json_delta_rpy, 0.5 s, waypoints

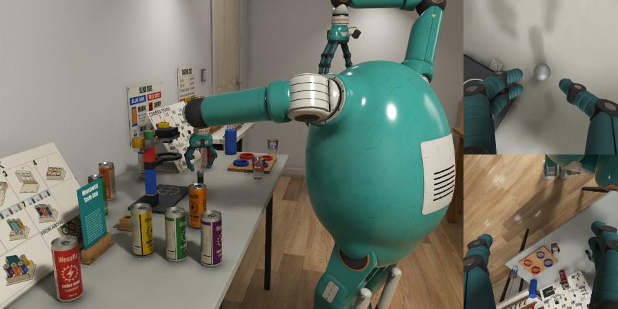R 243 -183 462, 0 0 -100, 0 100 0, 126, tips 0 -75 146, 12 74 147, -12 74 147. L 619 144 87, 23 -11 -97, -44 -90 0, 48, tips 0 33 145, 12 -32 146, -12 -32 147. Base. Camera -602 1010 523, 74 -62 -25, -64 -77 0

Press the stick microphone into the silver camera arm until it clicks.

{"left": {"position": {"x": 2.5, "y": -3.8, "z": -11.4}, "rotation": {"roll": -0.2, "pitch": -0.1, "yaw": 0.0}, "grip": 0.33, "thumb": {"thumb_x": 0.0, "thumb_y": -3.5, "thumb_z": 0.0}, "index": {"index_x": 0.0, "index_y": 4.5, "index_z": 0.0}, "middle": {"middle_x": 0.0, "middle_y": 4.5, "middle_z": 0.0}}}
